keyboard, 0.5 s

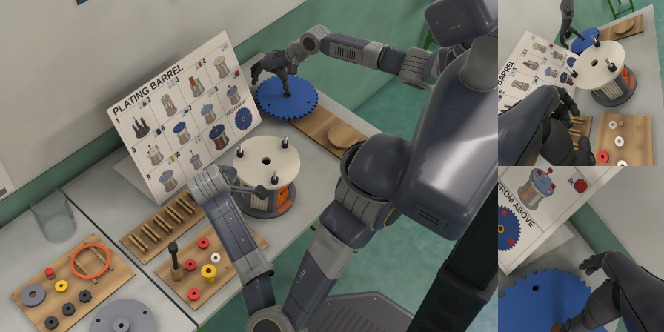R 94 1285 1331, -1 100 1, -92 -1 40, 91, tips 14 -6 125, 24 100 126, 6 100 125, -10 40 66, -21 39 59. L -28 1141 797, 0 100 0, -14 0 -99, 20, tips 16 -22 106, 17 -71 108, 6 -44 74, -10 -40 66, -22 -39 59. Base. Camera 1331, 2 78 62, 100 -2 0

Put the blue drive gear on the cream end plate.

R> f16 x1 L> x1
